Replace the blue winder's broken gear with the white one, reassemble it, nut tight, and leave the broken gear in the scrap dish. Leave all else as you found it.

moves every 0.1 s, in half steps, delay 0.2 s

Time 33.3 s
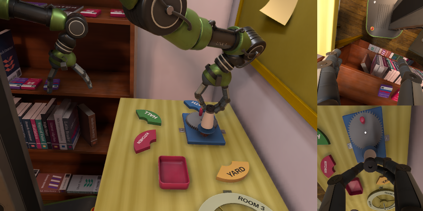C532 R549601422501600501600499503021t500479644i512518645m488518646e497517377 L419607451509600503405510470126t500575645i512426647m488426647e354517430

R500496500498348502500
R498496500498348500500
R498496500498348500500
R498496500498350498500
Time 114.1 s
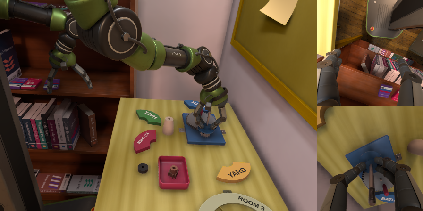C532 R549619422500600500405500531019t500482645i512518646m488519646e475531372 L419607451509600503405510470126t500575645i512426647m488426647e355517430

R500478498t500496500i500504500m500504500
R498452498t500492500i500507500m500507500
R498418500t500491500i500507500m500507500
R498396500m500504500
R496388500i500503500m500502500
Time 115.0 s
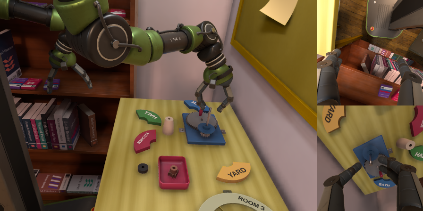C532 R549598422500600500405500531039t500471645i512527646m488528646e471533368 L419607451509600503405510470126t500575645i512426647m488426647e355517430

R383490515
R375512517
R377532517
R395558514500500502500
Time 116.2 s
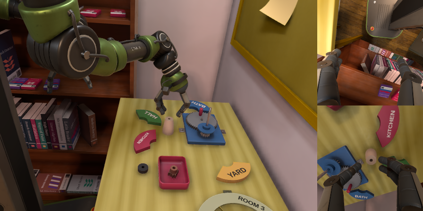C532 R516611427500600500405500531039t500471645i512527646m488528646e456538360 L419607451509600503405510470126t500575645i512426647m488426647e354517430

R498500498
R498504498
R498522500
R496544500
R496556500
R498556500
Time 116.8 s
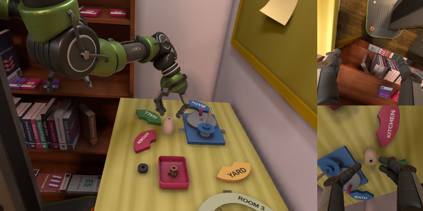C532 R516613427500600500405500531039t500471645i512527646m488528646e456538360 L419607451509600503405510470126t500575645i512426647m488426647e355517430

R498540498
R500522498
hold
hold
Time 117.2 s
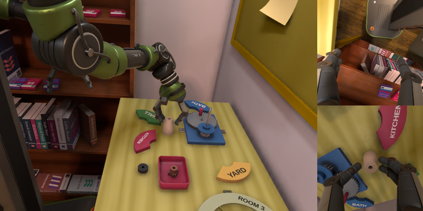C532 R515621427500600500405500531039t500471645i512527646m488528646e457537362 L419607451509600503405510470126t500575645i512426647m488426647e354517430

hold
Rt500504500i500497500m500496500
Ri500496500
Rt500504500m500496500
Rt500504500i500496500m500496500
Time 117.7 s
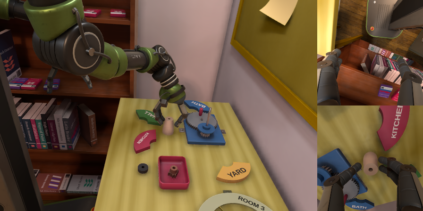C532 R515622427500600500405500531038t500472645i512527646m488527646e457537363 L419607451509600503405510470126t500575645i512426647m488426647e354517430

Rt500504500m500496500
Rt500504500i500496500m500496500
Rt500499500m500501500
Ri500496501m500501500
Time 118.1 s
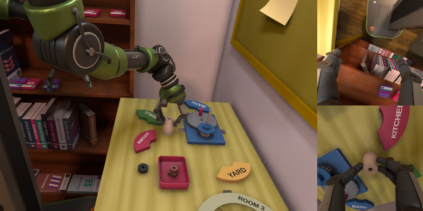C532 R515622427500600500405500531028t500477645i512522646m488523646e457537363 L419607451509600503405510470126t500575645i512426647m488426647e355517430

Rt500502500i500500501m500498500
Rt500507498i500498499m500495499
R498498500i500499499
R498478498i500498499
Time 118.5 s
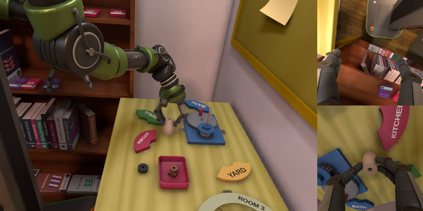C532 R515622427500600500405500531028t500476645i512520647m488523647e457537363 L419607451509600503405510470126t500575645i512426647m488426647e355517430

R500454498t500506499i500496499m500495499
R504420498t500506498i500495498m500494498
R508396498m500493498
R516380497t500507498i500494498
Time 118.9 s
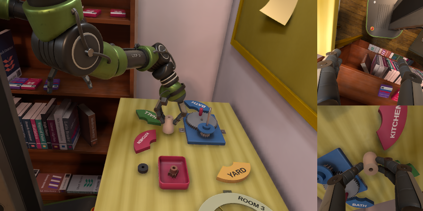C532 R515619427500600500405500531025t500478645i512520646m488522647e457537362 L419607451509600503405510470126t500575645i512426647m488426647e355517430

R526374495t500508498m500492498
R542378492t500509498
R560386488t500510497i500493498m500491497
R583406485
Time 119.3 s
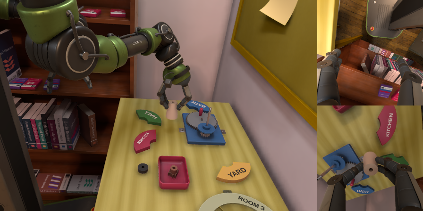C532 R518602427500600500405500531025t500479645i512520646m488522646e455538359 L419607451509600503405510470126t500575645i512426647m488426647e355517430

R603430482
R617458481
R621480479
R603502482
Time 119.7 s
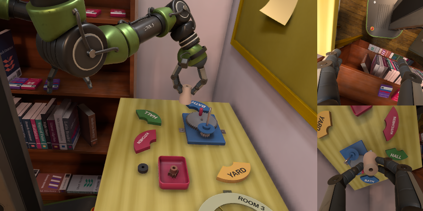C532 R529586425500600500405499531024t500479645i512520646m488522646e460537362 L419607451509600503405510470126t500575645i512426647m488426647e355517430

R575516485
R542518490
hold
hold
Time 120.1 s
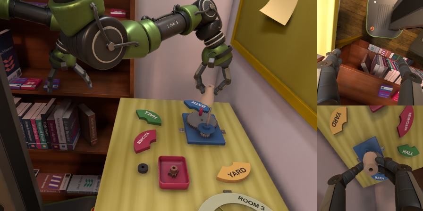C532 R546585422499600500405499531024t500479645i512520646m488522646e469534367 L419607451509600503405510470126t500575645i512426647m488426647e354517430

hold
R500498500
hold
hold
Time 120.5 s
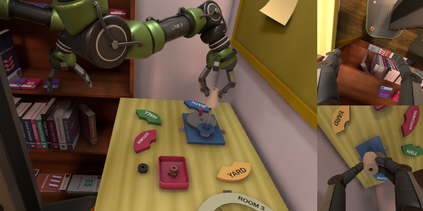C532 R549587422500600500405500531024t500479645i512520646m488522646e470533367 L419607451509600503405510470126t500575645i512426647m488426647e354517430

R500502500
R500506500
R498510498
R498514498
R498514498
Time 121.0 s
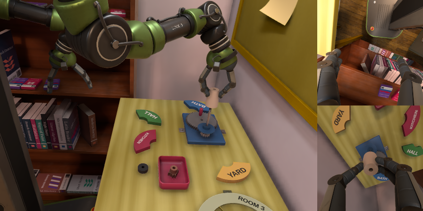C532 R549587422500600500405500531024t500479645i512520646m488522646e470533367 L419607451509600503405510470126t500575645i512426647m488426647e355517430

R498514498
R500512498
R498514498
R498514498
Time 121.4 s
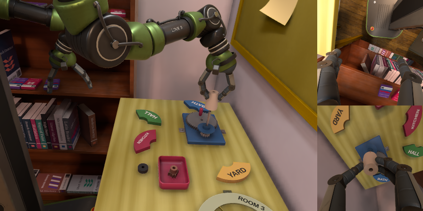C532 R549590422500600500405500531024t500479645i512520646m488522646e470533367 L419607451509600503405510470126t500575645i512426647m488426647e355517430

R498514500
R498512500
R498512500
R498512498
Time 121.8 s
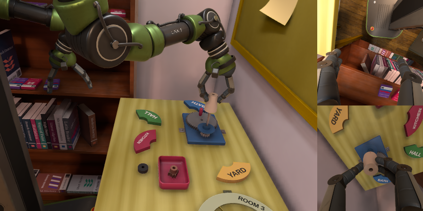C532 R549592422500600500405500531024t500479645i512520646m488522646e470533367 L419607451509600503405510470126t500575645i512426647m488426647e355517430

R498512498
R500510498
hold
hold
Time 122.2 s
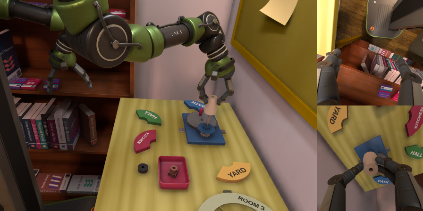C532 R549594422500600500405500531024t500479645i512520646m488522646e470533367 L419607451509600503405510470126t500575645i512426647m488426647e355517430

hold
R498520500
R498542500
R498560498
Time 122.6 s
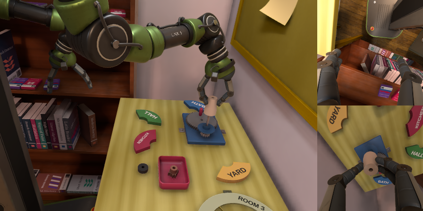C532 R549595422500600500405500531024t500479645i512520646m488522646e471533368 L419607451509600503405510470126t500575645i512426647m488426647e355517430

R498566498
R498558500
R498544500
R498526500
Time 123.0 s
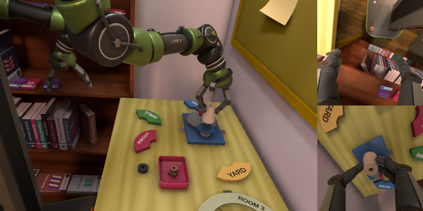C532 R549604422500600500405500531024t500479645i512520646m488522646e471533368 L419607451509600503405510470126t500575645i512426647m488426647e355517430

hold
hold
hold
hold
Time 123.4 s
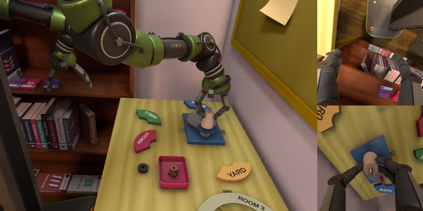C532 R549608422500600500405500531024t500479645i512520646m488522646e472532369 L419607451509600503405510470126t500575645i512426647m488426647e354517430

Rt500504499i500496499m500495499
Rt500501500i500500501m500500501
Rt500499500i500502500m500502500
R500496500t500497500i500503500m500503500
R500476500t500496500i500504500m500504500
R498448500i500504500
R496424496t500497500i500503500m500502500
R488416490500502500500i500503500
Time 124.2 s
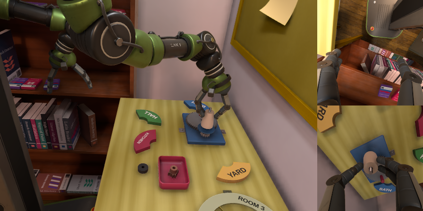C532 R549607422500600500405500531032t500475645i512523646m488525647e472532369 L419607451509600503405510470126t500575645i512426647m488426647e355517430

R467430471500508500500
R444454452500516500500t500499500
R419478431500524500500
R401492418500530500500
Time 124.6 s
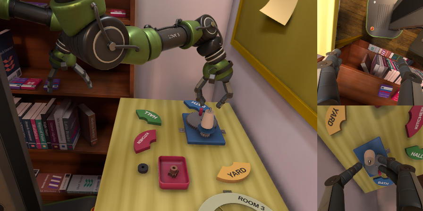C532 R547595420500600500406500533036t500473645i512526646m488526647e469534366 L419607451509600503405510470126t500575645i512426647m488426647e355517430

R391500408500534500500
R388506406500538500500
R388512406500540502500
R389518408498542502500
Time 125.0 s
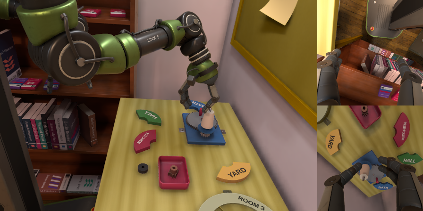C532 R532593407500600501412500548037t500472645i512527646m488526647e457538355 L419607451509600503405510470126t500575645i512426647m488426647e355517430

R393526412498544502500
R399534414498544500500
R403546418500534500500
R409558422
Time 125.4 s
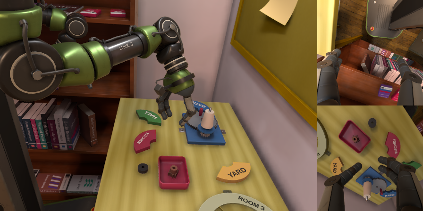C532 R514597393500600500426500567037t500472645i512527646m488526647e444540342 L419607451509600503405510470126t500575645i512426647m488426647e355517430

R421574433500510502500
R434588445
R453592462
R471586475
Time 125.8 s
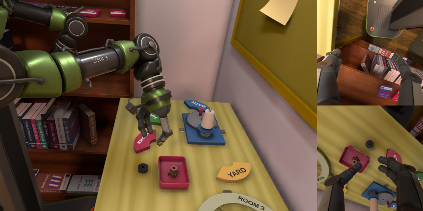C532 R500606381500600500434500575037t500472645i512527646m488526647e434538330 L419607451509600503405510470126t500575645i512426647m488426647e355517430

R486560487
hold
hold
hold
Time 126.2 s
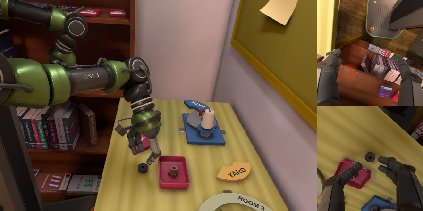C532 R495619377500600500435500576037t500472645i512527646m488526647e432537327 L419607451509600503405510470126t500575645i512426647m488426647e355517430

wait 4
R502500502
hold
hold
hold
R500524498
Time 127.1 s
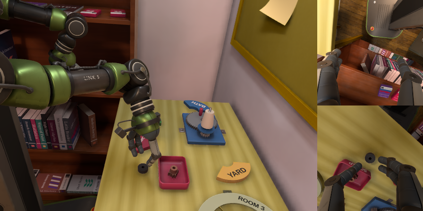C532 R495620377500600500435500576037t500472645i512527646m488526647e432537327 L419607451509600503405510470126t500575645i512426647m488426647e355517430

R502546496
R502560496
R500556498
R500540498
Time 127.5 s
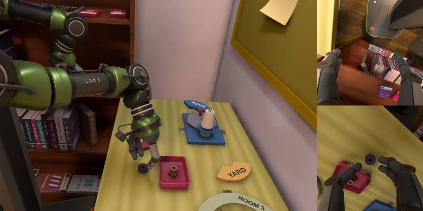C532 R496624377500600500434500576037t500472645i512527646m488526647e432537328 L419607451509600503405510470126t500575645i512426647m488426647e355517430

R500522500
hold
hold
hold
